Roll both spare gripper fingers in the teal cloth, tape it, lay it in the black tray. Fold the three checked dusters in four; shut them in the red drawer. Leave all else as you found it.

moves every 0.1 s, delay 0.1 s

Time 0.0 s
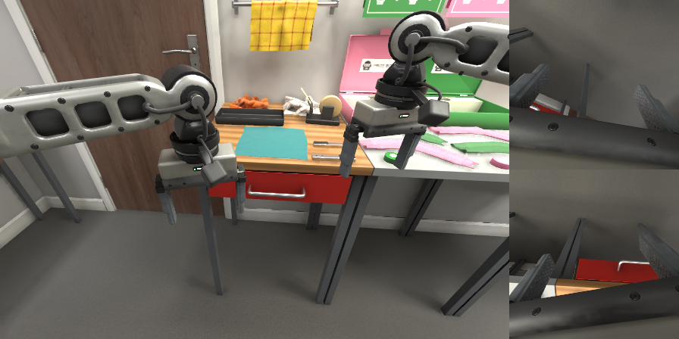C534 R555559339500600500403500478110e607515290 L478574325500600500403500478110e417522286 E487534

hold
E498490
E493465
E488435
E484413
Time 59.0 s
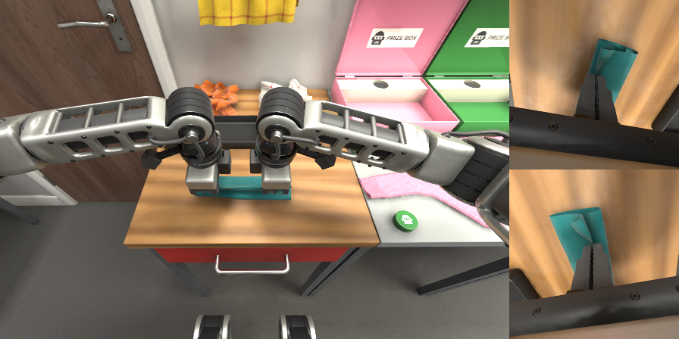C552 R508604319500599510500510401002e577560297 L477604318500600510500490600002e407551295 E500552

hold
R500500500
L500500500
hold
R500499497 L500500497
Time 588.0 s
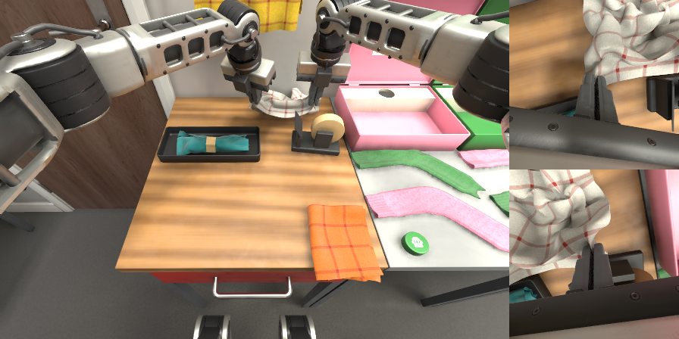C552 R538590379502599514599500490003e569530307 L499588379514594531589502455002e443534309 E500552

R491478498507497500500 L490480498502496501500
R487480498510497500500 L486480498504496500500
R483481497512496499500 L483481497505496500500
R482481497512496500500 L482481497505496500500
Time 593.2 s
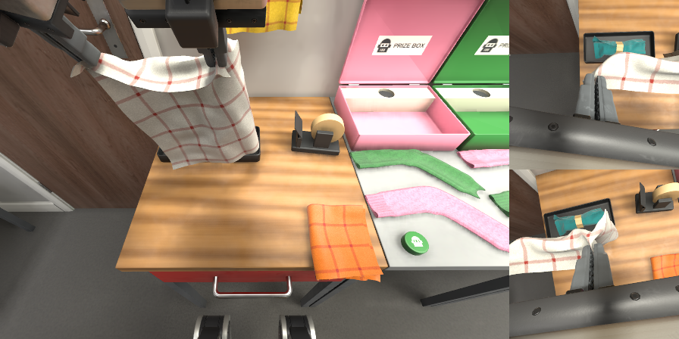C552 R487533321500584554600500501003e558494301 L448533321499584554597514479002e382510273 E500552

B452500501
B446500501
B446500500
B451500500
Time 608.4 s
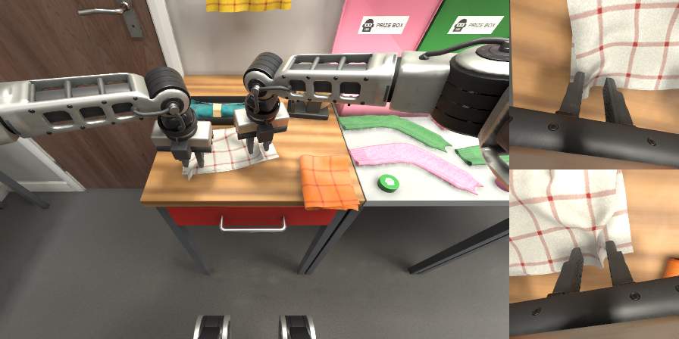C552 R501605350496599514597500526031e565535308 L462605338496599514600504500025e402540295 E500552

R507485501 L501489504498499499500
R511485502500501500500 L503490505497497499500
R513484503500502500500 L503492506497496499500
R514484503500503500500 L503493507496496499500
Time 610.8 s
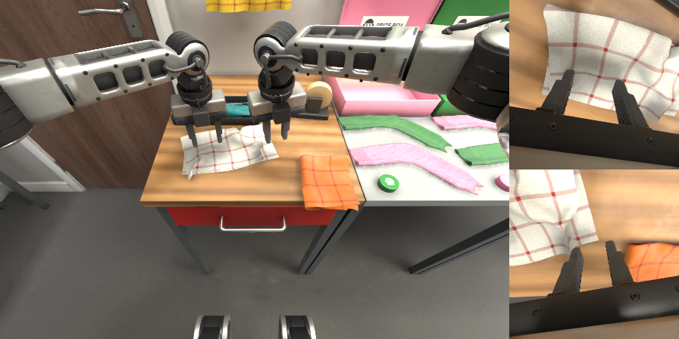C552 R512597350508600503597492524031e567530308 L469602353500600499597500524050e417539303 E500552

R497514498 L502509503
R498513499 L501508502
R499513499 L500508500
R499513500 L500508500
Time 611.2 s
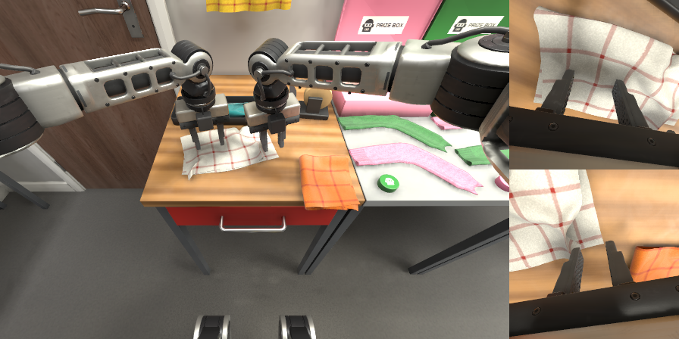C552 R510603350509600502596491525031e563533308 L470606354500600500597500526050e419541304 E500552

R499513500 L500508500
R499512499 L500508500
R499511499 L500507500
R499507500 L500504500
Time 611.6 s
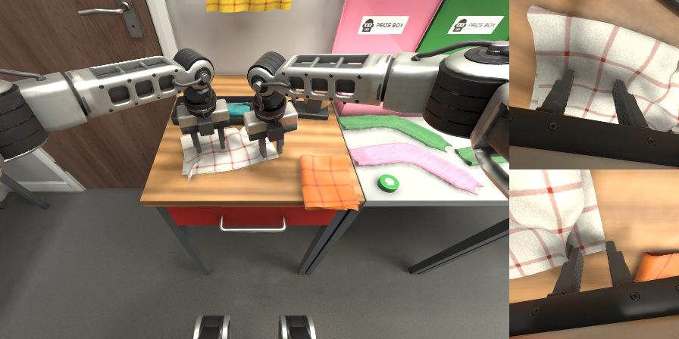C552 R510609349509600502596491525031e562536308 L470610354500600500597500526050e420543303 E500552

R500503500
hold
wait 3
R500501500 L500501500
hold
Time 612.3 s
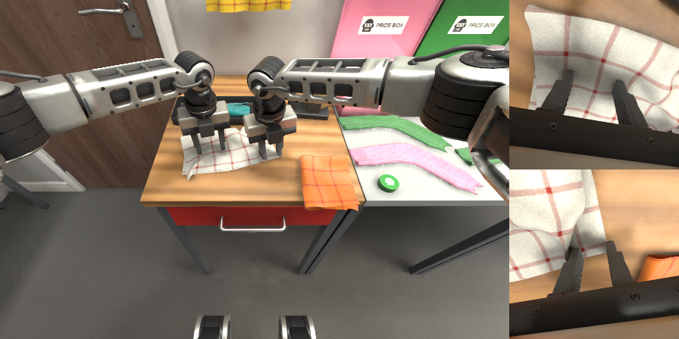C552 R510610349509600502596491525031e562537308 L470610354500600500597500526050e420543303 E500552

R500501500 L500500500
R500501500
L500500500
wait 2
R501501500
R503501501 L500501500
R505501502
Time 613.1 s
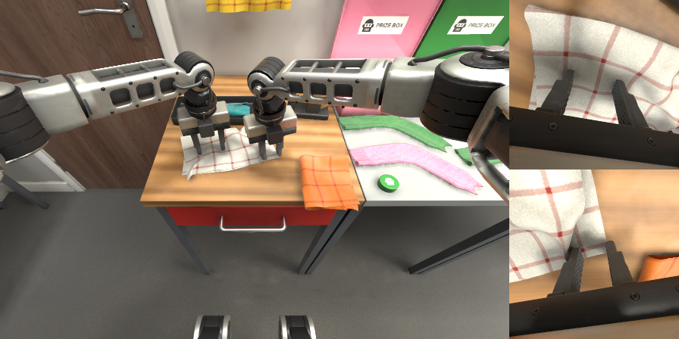C552 R510610349509600502596491525031e562537308 L470610354500600500597500526050e420544303 E500552

R506501502500500500500
R506501502
R506501502
R506501502 L500501500
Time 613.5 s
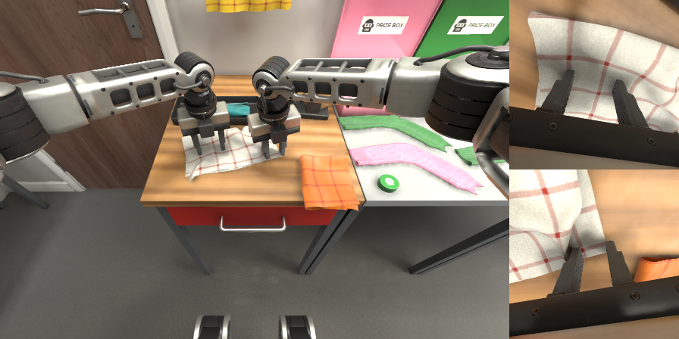C552 R512610350508600502596491525031e564537308 L470611354500600500597500526050e420544303 E500552

R507501502
R507500502
R506501502
R506501502
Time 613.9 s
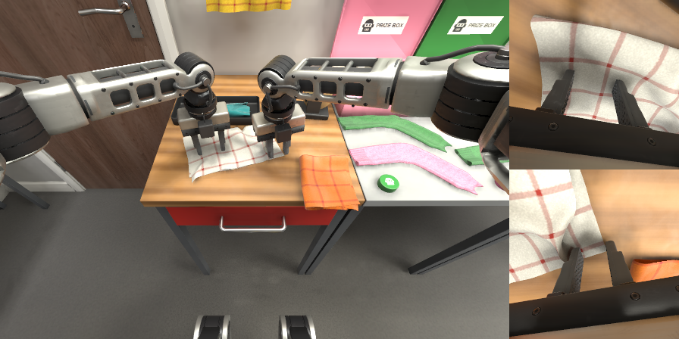C552 R515610351508600502596491525031e565537307 L470611354500600500597500526050e420544303 E500552

R506501501
R506501501500499500500 L500501500
R506501502
R505501502
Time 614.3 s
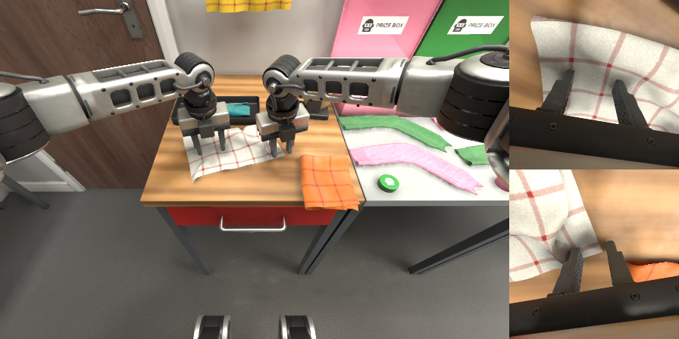C552 R517610352508600502596492526031e567537307 L470611354500600500597500526050e420544303 E500552

R503501501
hold
hold
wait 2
R501489501
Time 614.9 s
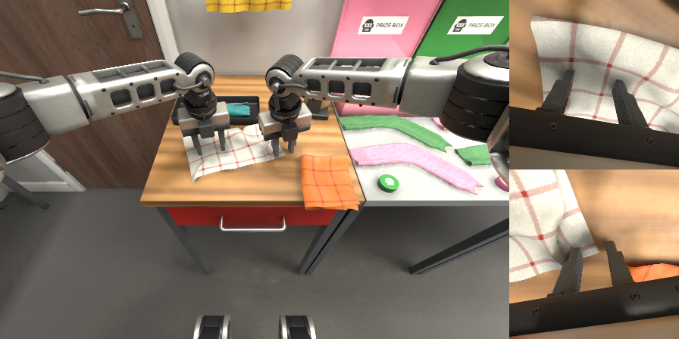C552 R518610352508600502596492526031e568537307 L470611354500600500597500526050e420544303 E500552

R503477502501501500500
R506472504504502502500
R508474506506502503500
R510475508507502504500
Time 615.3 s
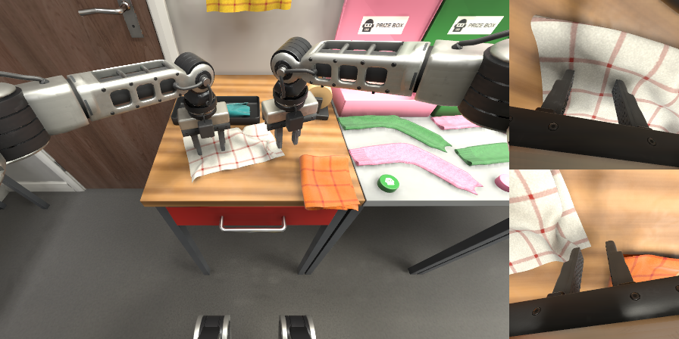C552 R520601353507600506597492524031e571533307 L470611354500600500597500526050e420544303 E500552

R511475508508502505500
R513475508508502505500
R513476508507502505500
R512476509507503505500
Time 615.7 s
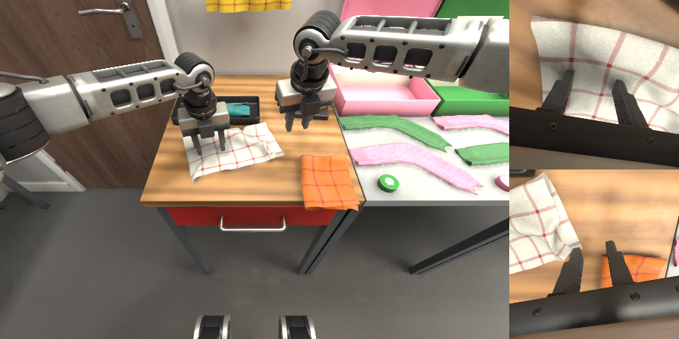C552 R525590356500598517598496520031e581528304 L470611354500600500597500526050e420544303 E500552

R511477508507503504500
R507485505505501502500
hold
hold
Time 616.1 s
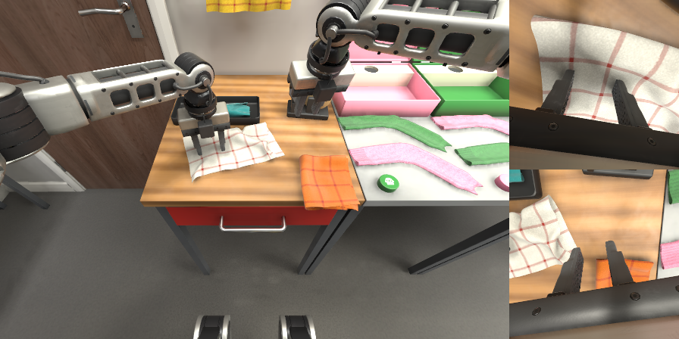C552 R529583359496597526598500518031e588524301 L470611354500600500597500526050e420544303 E500552

hold
hold
hold
R500501499
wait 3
L498501499500501500500
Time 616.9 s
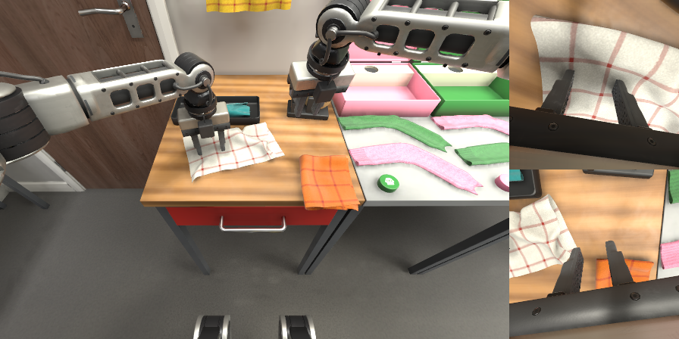C552 R529583359496597525598499518031e588525301 L470611354500600500597500526050e420544303 E500552

L494501496500503500500
L490501494499504500500
L489501493499505500500
L490501494500505500500
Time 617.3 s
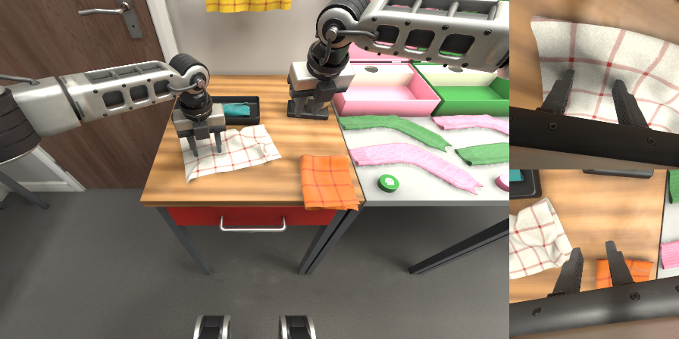C552 R529583359496597525598499518031e588525301 L467611353500600500598500521050e418544302 E500552

L490501494500505501500
L489501493500505500500
L489501493500505500500
L490501494500504500500
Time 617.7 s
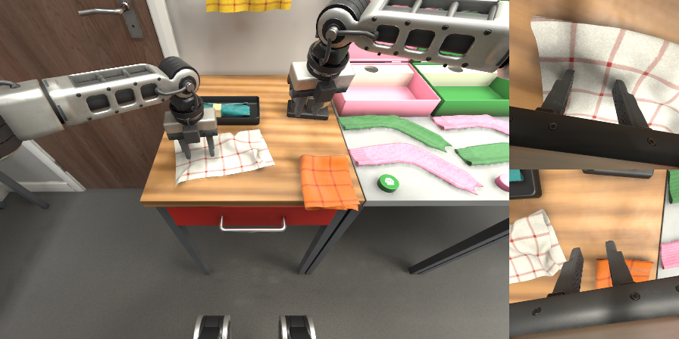C552 R529583359496597525598499518031e588525301 L462611350500600500599500514050e412543300 E500552

L490502494499504500500
L489502495499504500500
L489501495500504500500
L488501496500503500500
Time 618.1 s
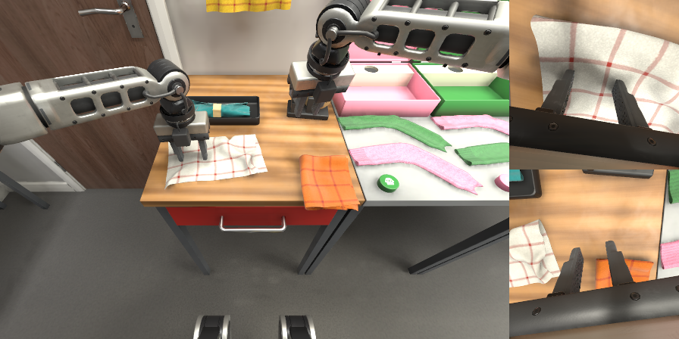C552 R529583359496597525598499518031e588525301 L458611347500600500600500507050e408543298 E500552

L489502497500503500500
L489502498500503500500
L488501497499503500500
L488502497499503500500
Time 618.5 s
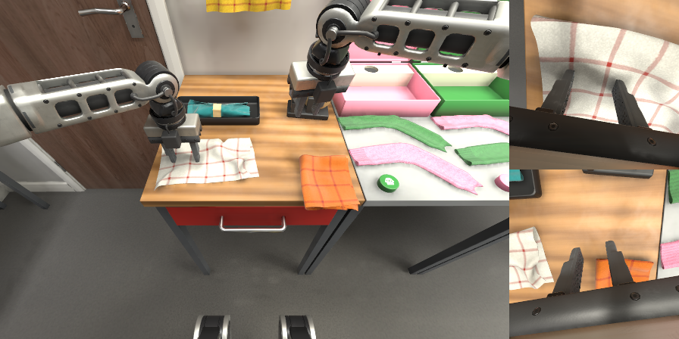C552 R529583359496597525598499518031e588525301 L453611346500600500600500503050e404543296 E500552

L489502498500503500500
L488501498500502501500
L488501498500502500500
L488502498500503500500
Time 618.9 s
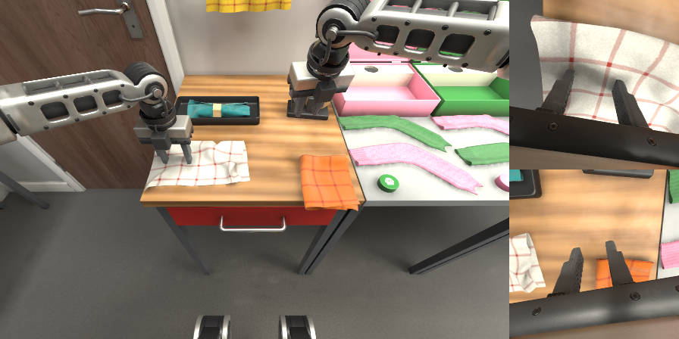C552 R529583359496597525598499518031e588525301 L448611345500600500600500499050e401542294 E500552

L488502497500503500500
L491502498500502500500
L495501499
hold
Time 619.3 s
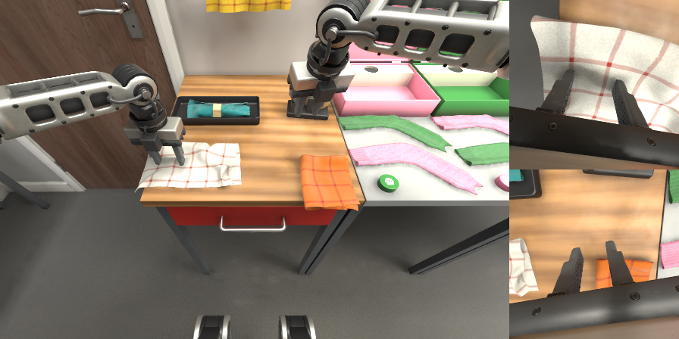C552 R529583359496597525598499518031e588525301 L444611344500600500600500495050e397542291 E500552

hold
hold
L497494500500498498500
L495489500500497496500
L494486501500496494500
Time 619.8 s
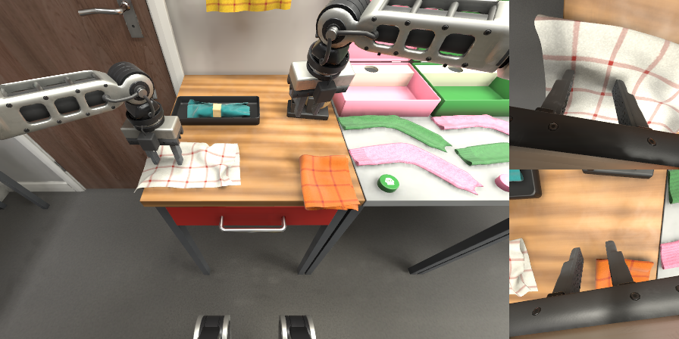C552 R529583359496597525598499518031e588525301 L443609344502600500600498497050e396541290 E500552

L494487500499497493500
L492489500500498490500
L490492499500499487500
L488494499500500485500
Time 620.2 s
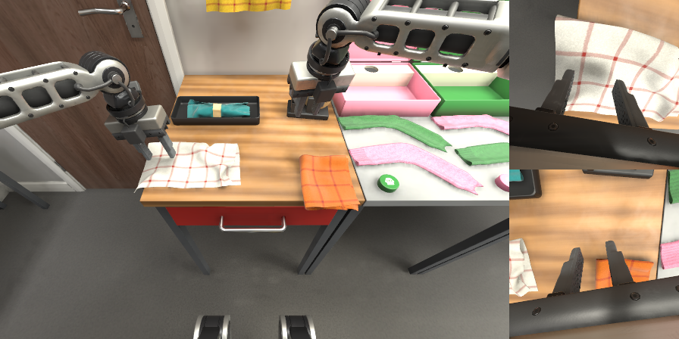C552 R529583359496597525598499518031e588525301 L440604344515599500599485501050e391540286 E500552

L488495500500500484500
L488495499500500484500
L487495499500500484500
L487496499500500485500
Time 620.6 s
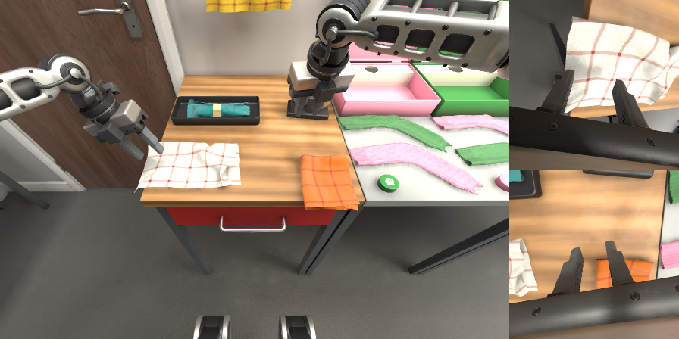C552 R529583359496597525598499518031e588525301 L435602343538593500593462501050e385541279 E500552

L488497499500500485500
L489499500500500485500
L489502500500500486500
L490505499500499486500
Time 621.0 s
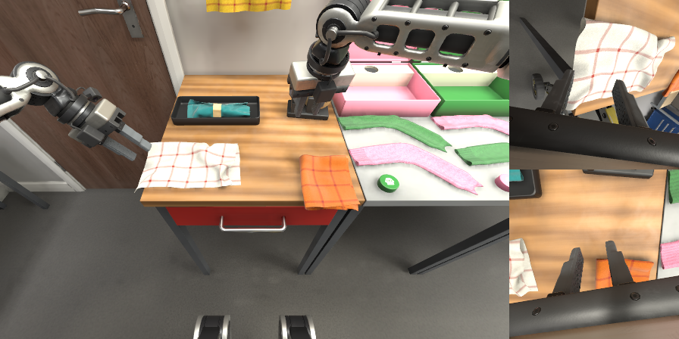C552 R529583359496597525598499518031e588525301 L430601343557582500582443500050e382543274 E500552

L490506499500499486500
L490507499500500486500
L491506499501500487500
L494503499501500492500
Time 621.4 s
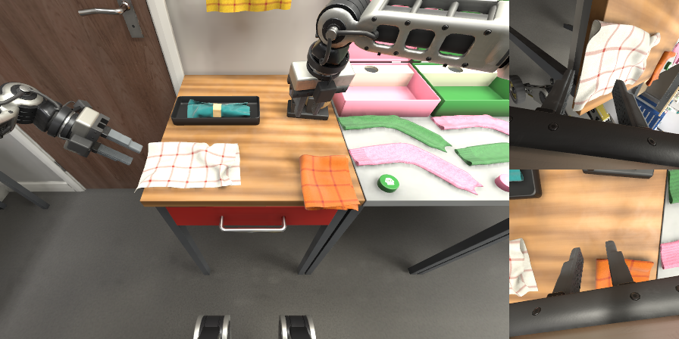C552 R529583359496597525598499518031e588525301 L425604343573568500568427501050e383548272 E500552

hold
hold
hold
hold
L506505500499500500500
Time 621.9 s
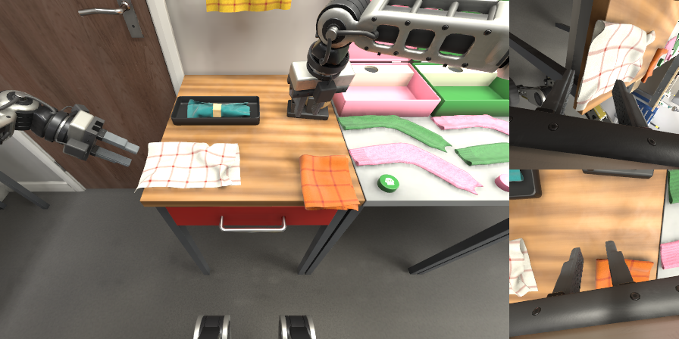C552 R529583359496597525598499518031e588525301 L424604342576565501565424500050e383549272 E500552

L511509500
L512511500
L512510500
L513511499
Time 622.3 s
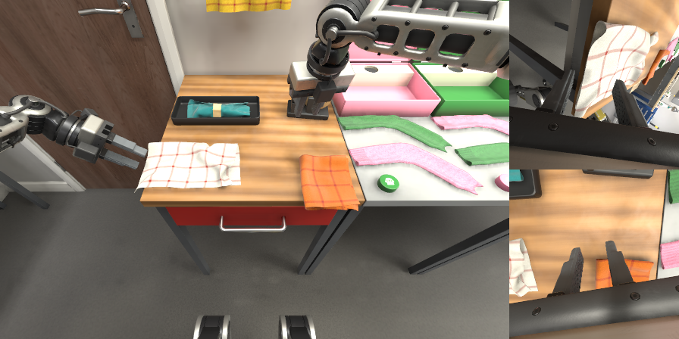C552 R529583359496597525598499518031e588525301 L428607342576564500564424501050e384551273 E500552

L512510499
L507506500
hold
hold
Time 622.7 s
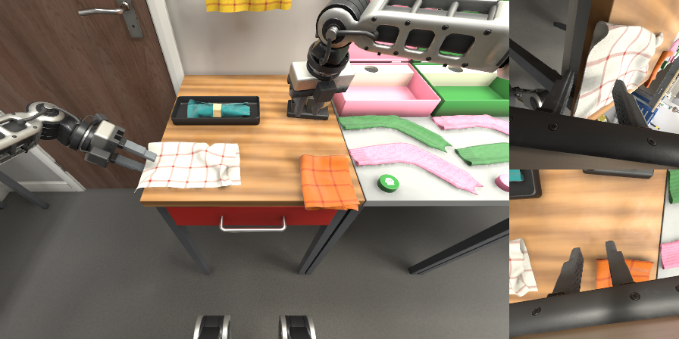C552 R529583359496597525598499518031e588525301 L433611342576564500564424501050e386553274 E500552

hold
hold
hold
L499500499
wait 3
L500500500500501500460
L500500500500501500460
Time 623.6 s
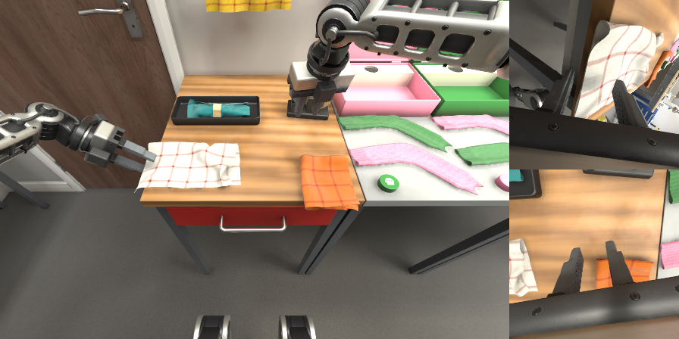C552 R529583359496597525598499518031e588525301 L432611342576565500564424501050e385553273 E500552

L500500500500500500460
L500500500500500500485
L500501500
hold
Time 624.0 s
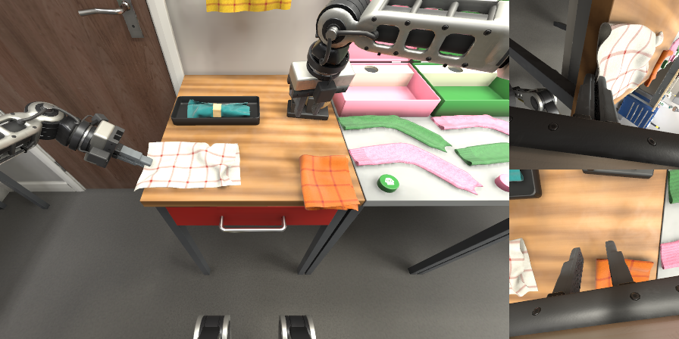C552 R529583359496597525598499518031e588525301 L432611342577564500564423501003e385553274 E500552

hold
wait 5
R502497503501499501503 L502496500500500503500
R505495505503498502500 L503490501500499505500
R507493505504497502500 L504487501500499506500
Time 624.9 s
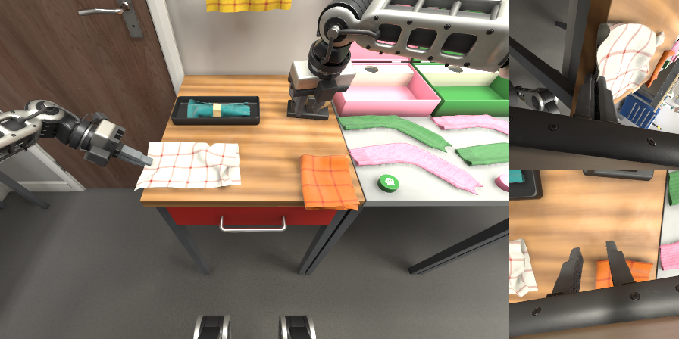C552 R530582359495596526598500519034e589524301 L433610342575566500566425501003e385552274 E500552

R507493504504497502500 L505487500500500506500
R506493505504497502500 L506487501501500508500
R507494506504497502500 L507487501500500510500
R506493506504497502500 L508486500500500511500
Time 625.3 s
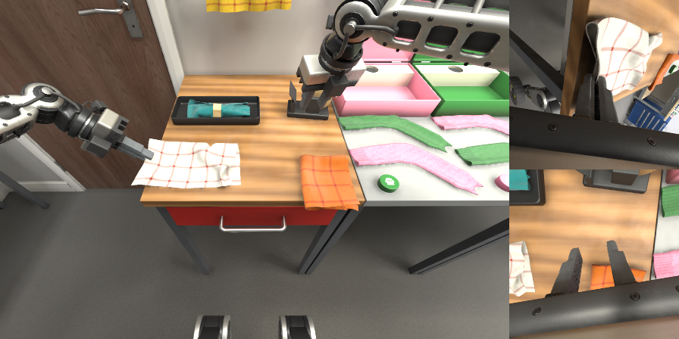C552 R532579362491594532597502523034e593524298 L435604342567574501574433501003e383548273 E500552

R507493505504498502500 L508486500500500512500
R507493505504497502500 L508487500500500512500
R507493506504497502500 L510487500500500511500
R507493506504497502500 L512488500499500512500
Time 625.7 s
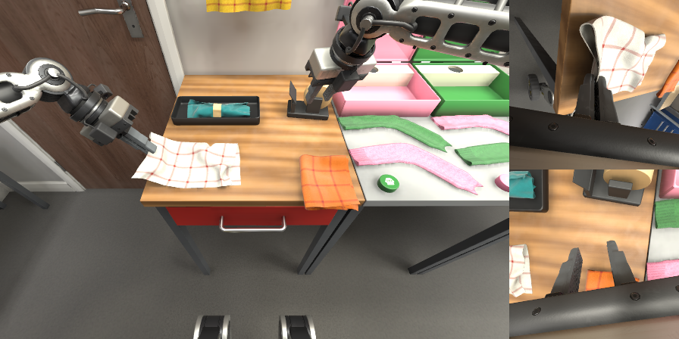C552 R535576364486592537596503527034e596524296 L439598342553585501585447501003e383543275 E500552

R507493506505497502500 L513489500499501513500
R508492506505496502500 L514490500500501514500e510486517
R508492506505496503500 L515490500500500514500e511486517
R508492506505497503500 L515490501500500514500e514490518
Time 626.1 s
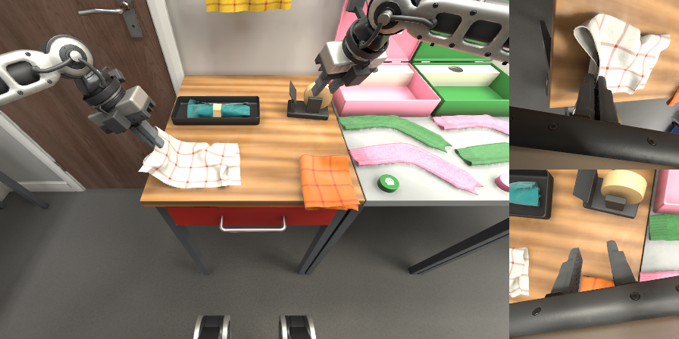C552 R539573367481589543594504533034e600524293 L445593342535594500594465500003e386538281 E500552

R508493506505497502500 L515492500500500514500
R506493506504497502500 L516494500500500515500
R506494505503497502500 L517496500500500515500
R506495505503498502500 L518497500500500516500
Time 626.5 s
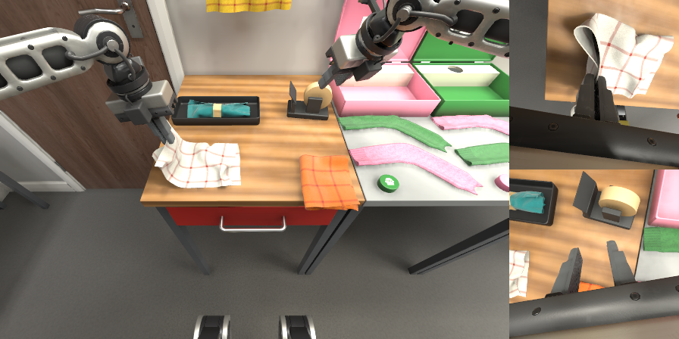C552 R542569369476584548592505538034e604525290 L452590343511599500599489501003e395534291 E500552

R506495504503498501500 L518497500500500516500
R505495504503498501500 L518498500500500515500
R504495504503498502500 L518500500500500515500
R504496503503498502500 L519502500500500514500
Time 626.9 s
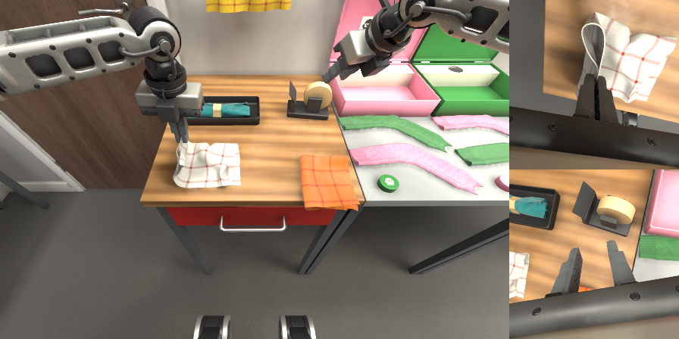C552 R544568371473582550591505541034e606525289 L459589343491600500600509501003e405531298 E500552

R504497503502498501500 L519504500500500513500
R503497502502499501500 L518507500500500512500
R502497502502499501500 L518508501500500512500
R503497502 L518508500500500512500
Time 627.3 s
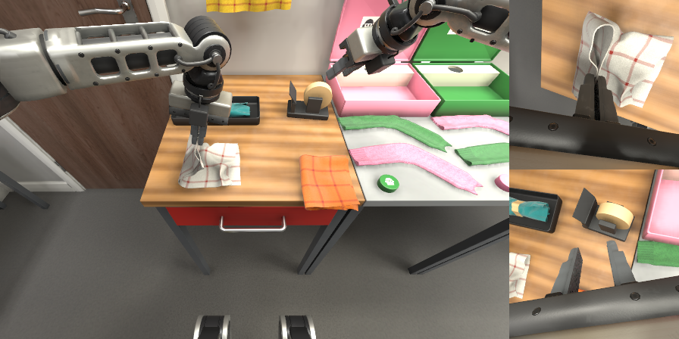C552 R546566372470580552590506543034e607526287 L467591343472596500596528501003e419531305 E500552

R503498502501499501500 L517508500500500512500
R501498502501499500500 L516509500500500510500
R501499501 L515511500500500508500
L514511500500500507500
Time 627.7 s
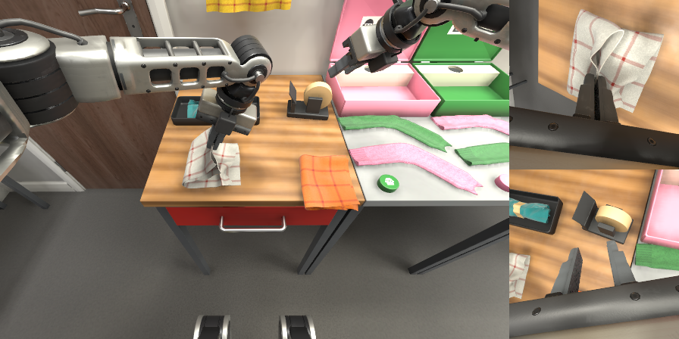C552 R546565373469579553590506544034e607526287 L474595343457590500590543501003e435532308 E500552

L513511500500501507500
L513511500500501507500
L512511500500500506500
L508507500500500504500
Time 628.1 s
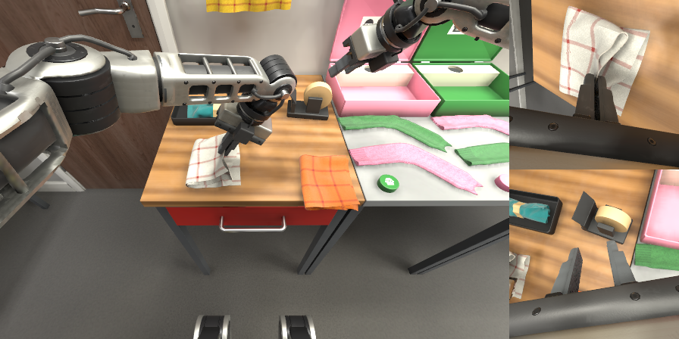C552 R546565373469579553590505544034e608526287 L480600343447585499585553500003e447535308 E500552

hold
hold
hold
hold
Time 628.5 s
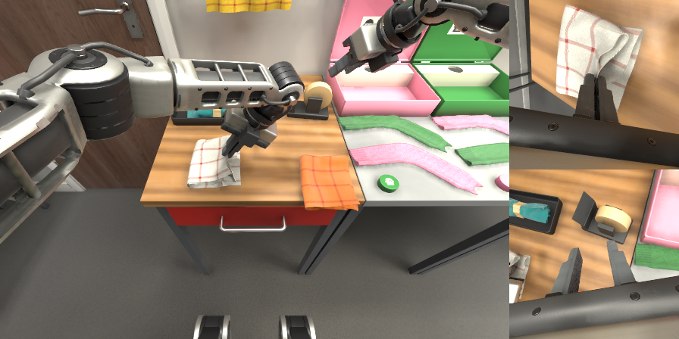C552 R546565373469579553590505544034e608526287 L481601343445584500584555500003e451537308 E500552

L503503500
L506506499500500501500
L507508499500500502500
L507508499
L507508499500500501500
